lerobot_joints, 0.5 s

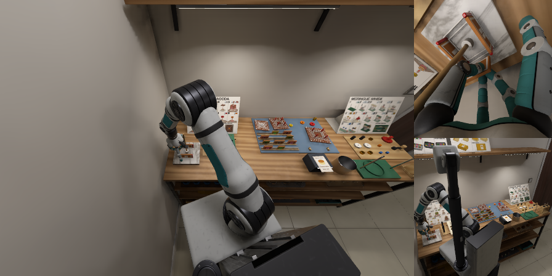R joints -19 41 103 -10 34 -42, 580 159 975, 7 -8 -99, 35 93 -5, 4, tips 0 -9 146, 89 -29 145, 6 8 147, -6 8 147, -89 -29 145. Torso joints 821. Base. Camera 14 162 1761, 58 -22 -78, -35 -94 0
{"j1.pos": -19.5, "j2.pos": 40.9, "j3.pos": 102.8, "j4.pos": -10.0, "j5.pos": 34.4, "j6.pos": -41.7, "grip.pos": 2, "thumb_x.pos": 0.0, "thumb_y.pos": -9.0, "thumb_z.pos": 146.1, "index_x.pos": 88.9, "index_y.pos": -28.7, "index_z.pos": 145.2, "middle_x.pos": 5.8, "middle_y.pos": 8.1, "middle_z.pos": 146.6, "ring_x.pos": -6.4, "ring_y.pos": 8.3, "ring_z.pos": 146.7, "little_x.pos": -89.5, "little_y.pos": -29.3, "little_z.pos": 144.6, "t1.pos": 821.1, "forward.pos": 0.0, "left.pos": 0.0, "turn_left.pos": 0.0}

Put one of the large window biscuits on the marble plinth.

{"j1.pos": -20.1, "j2.pos": 41.4, "j3.pos": 103.9, "j4.pos": -13.5, "j5.pos": 31.6, "j6.pos": -38.3, "grip.pos": 0, "thumb_x.pos": 1.0, "thumb_y.pos": 8.8, "thumb_z.pos": 134.4, "index_x.pos": 88.9, "index_y.pos": -28.9, "index_z.pos": 145.1, "middle_x.pos": -5.0, "middle_y.pos": -8.7, "middle_z.pos": 133.7, "ring_x.pos": 1.9, "ring_y.pos": -5.4, "ring_z.pos": 137.4, "little_x.pos": -89.2, "little_y.pos": -29.2, "little_z.pos": 144.7, "t1.pos": 821.1, "forward.pos": 0.0, "left.pos": 0.0, "turn_left.pos": 0.0}
